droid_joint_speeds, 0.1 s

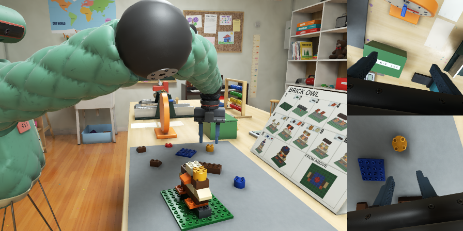R joints 114 34 -114 101 -73 77 -4, 787 -115 75, -1 0 -100, 90 -43 0, 46. L joints 117 43 -99 89 -71 100 -134, 824 253 294, 0 0 -100, 0 100 0, 110. Torso joints 456. Camera 446 -894 358, 25 94 -22, 97 -26 -1

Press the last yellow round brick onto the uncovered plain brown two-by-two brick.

[-0.12, -0.29, 0.04, -0.28, 0.02, -0.02, 0.26, 0.58, 0.00, 0.00, 0.00, 0.01, 0.00, 0.00, 0.01, 0.00, 0.003]
